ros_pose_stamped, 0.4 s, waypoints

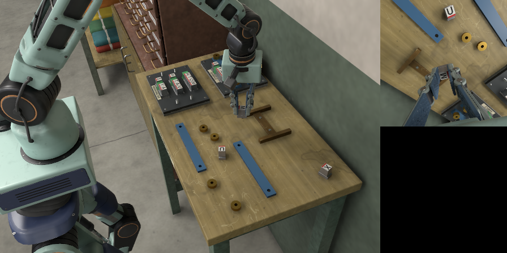R 529 6 953, 6 11 -99, -86 51 1, 20. Base. Camera 182 -706 1622, 19 71 -68, 94 -34 -9
pose: {position: {x: 0.5286, y: 0.0058, z: 0.9531}, orientation: {x: -0.496, y: 0.866, z: 0.035, w: 0.053}}
gripper: {position: 0.0197}
base: {forward: 0.0000, left: 0.0000, turn_left: 0.000}

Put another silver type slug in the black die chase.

pose: {position: {x: 0.4687, y: 0.0896, z: 0.9543}, orientation: {x: -0.576, y: 0.815, z: 0.040, w: 0.050}}
gripper: {position: 0.0149}
base: {forward: -0.0002, left: 0.0001, turn_left: 0.000}
